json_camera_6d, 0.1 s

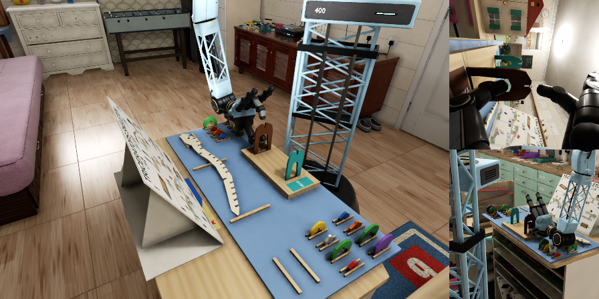R 127 -75 892, 47 43 -77, -4 -86 -50, 53, tips 0 -43 166, 30 121 160, 0 33 160, -30 123 158. Base. Camera 1348, -1 -83 -56
{"arm": {"position": [0.127, -0.075, 0.892], "rotation": [0.880, -0.269, 0.392, -0.040, -0.864, -0.502], "gripper": 0.053, "thumb": [0.000, -0.043, 0.166], "index": [0.030, 0.121, 0.160], "middle": [0.000, 0.033, 0.160], "ring": [-0.030, 0.123, 0.158]}, "base": [0.000, 0.000, 0.000]}

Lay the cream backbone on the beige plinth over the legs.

{"arm": {"position": [0.114, -0.089, 0.910], "rotation": [0.880, -0.269, 0.391, -0.040, -0.862, -0.505], "gripper": 0.049, "thumb": [0.000, -0.039, 0.160], "index": [0.030, 0.125, 0.156], "middle": [0.000, 0.034, 0.160], "ring": [-0.030, 0.125, 0.157]}, "base": [0.000, 0.000, 0.000]}
